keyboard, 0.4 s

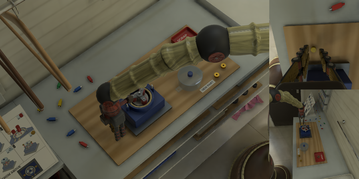R -169 1502 769, 1 100 -1, -65 1 76, 29. Camera 1563, -5 84 54, 100 7 0

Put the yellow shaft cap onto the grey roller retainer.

> d1 f21 s1
